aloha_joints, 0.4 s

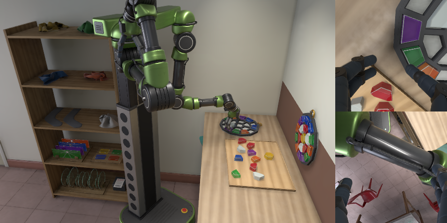R joints 29 79 129 20 115 -14, 232 -345 1566, 0 0 -100, 100 0 0, 126, tips 0 -75 146, 12 74 147, -12 74 147. L joints 44 -14 105 -21 -56 -147, 312 488 878, 0 0 -100, 32 95 0, 47, tips 0 32 146, 12 -32 147, -12 -32 147. Torso joints 763. Base. Camera 981 -1061 1855, -56 69 -46, 78 62 -2
[0.767, -0.245, 1.838, -0.365, -0.983, -2.559, 0.37, 0.000, 0.032, 0.146, 0.012, -0.032, 0.147, -0.012, -0.032, 0.147, 0.510, 1.370, 2.245, 0.355, 2.008, -0.248, 1.00, 0.000, -0.075, 0.146, 0.012, 0.074, 0.147, -0.012, 0.074, 0.147, 0.763, 0.000, 0.000, 0.000]

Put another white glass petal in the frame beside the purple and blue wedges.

[0.423, -0.208, 1.808, -0.505, -1.107, -2.278, 0.37, 0.000, 0.033, 0.146, 0.012, -0.032, 0.147, -0.012, -0.032, 0.147, 0.510, 1.370, 2.245, 0.355, 2.009, -0.248, 1.00, 0.000, -0.075, 0.146, 0.012, 0.074, 0.147, -0.012, 0.074, 0.147, 0.763, 0.000, 0.000, 0.000]
